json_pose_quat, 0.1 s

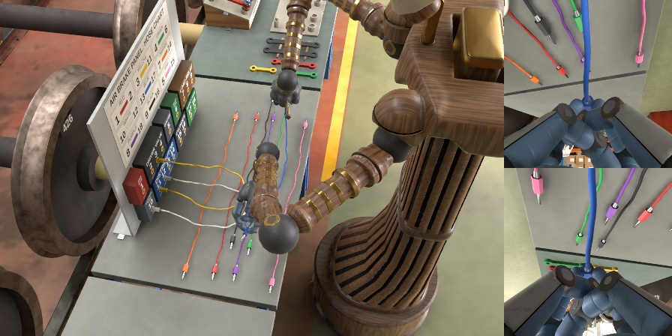R 512 -316 154, 13 -53 -84, 84 -38 38, 0, tips 0 28 134, -29 2 101, 4 16 175, -17 -4 175. L 517 360 155, 15 53 -83, -85 -36 -38, 0, tips 0 -28 134, -30 -2 101, 4 -16 175, -16 4 174. Base. Camera 221 1337 1705, 17 -62 -77, -98 -22 -4
{"right": {"position": [0.512, -0.316, 0.154], "rotation": [0.275, 0.828, 0.483, -0.082], "gripper": 0.000, "thumb": [0.000, 0.028, 0.134], "index": [-0.029, 0.002, 0.101], "middle": [0.004, 0.016, 0.175], "ring": [-0.017, -0.004, 0.175]}, "left": {"position": [0.517, 0.360, 0.155], "rotation": [0.279, -0.821, 0.492, 0.078], "gripper": 0.000, "thumb": [0.000, -0.028, 0.134], "index": [-0.030, -0.002, 0.101], "middle": [0.004, -0.016, 0.175], "ring": [-0.016, 0.004, 0.174]}, "base": [0.000, 0.000, 0.000]}

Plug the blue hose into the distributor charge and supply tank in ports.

{"right": {"position": [0.537, -0.307, 0.190], "rotation": [0.274, 0.795, 0.537, -0.066], "thumb": [0.000, 0.034, 0.122], "index": [-0.025, 0.000, 0.114], "middle": [-0.004, 0.005, 0.168], "ring": [-0.005, 0.002, 0.168]}, "left": {"position": [0.541, 0.330, 0.190], "rotation": [0.277, -0.790, 0.543, 0.063], "thumb": [0.000, -0.035, 0.121], "index": [-0.025, 0.000, 0.113], "middle": [-0.004, -0.004, 0.167], "ring": [-0.004, -0.004, 0.167]}}
